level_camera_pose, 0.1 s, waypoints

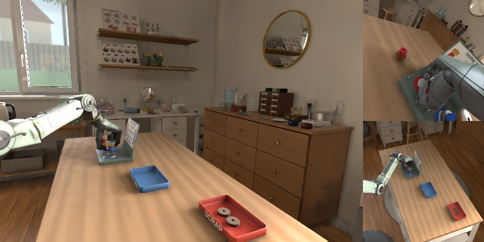R -337 324 988, 0 100 0, 58 0 81, 14, tips 22 33 130, 23 78 131, 8 54 76, -13 52 68. Base. Camera 345, 0 18 98, 100 -2 0
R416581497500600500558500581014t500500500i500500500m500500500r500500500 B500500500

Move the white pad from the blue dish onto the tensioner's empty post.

R416581497500600500557500582000t500504497i501495498m500499500r500499500 B501500500
